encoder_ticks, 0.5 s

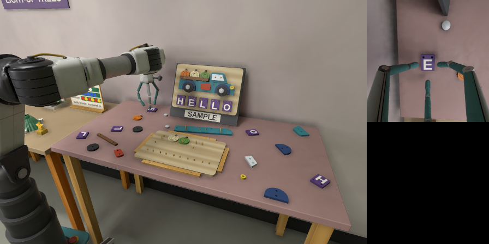R joints 95 31 -100 51 -84 82 52, 716 -228 36, 0 0 -100, -84 54 0, 59, tips 0 -36 199, 31 18 199, -31 18 199. Torso joints 294. Base. Camera -399 -701 546, 86 20 -47, 22 -97 -1
3125,2400,909,2623,1094,2983,2642,59,0,-36,199,31,18,199,-31,18,199,294,0,0,2048

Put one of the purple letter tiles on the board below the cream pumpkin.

3111,2399,907,2619,1090,2968,2639,60,0,-36,199,31,19,199,-31,18,199,294,0,0,2048
